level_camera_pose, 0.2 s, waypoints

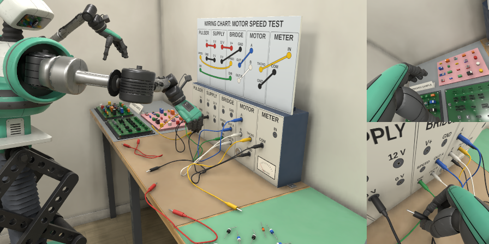R 44 418 1190, 9 93 37, 77 17 -62, 0, tips 14 36 125, 16 57 126, 7 45 63, -10 42 56, -22 42 51. L -321 157 1490, 0 100 0, -70 0 -71, 96, tips 15 12 123, 21 -106 124, 4 -106 125, -13 -107 122, -28 -104 102. Base. Camera 510, 0 31 95, 100 1 0
R511605547509593537577517438000t500500500i500500500m500500500r500500500l500500500 L420539622500600500430500429096t500500500i500500500m500500500r500500500l500500500 B500500500

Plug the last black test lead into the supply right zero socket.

R511601547523584549563526427001t502513496i502489496r501499501
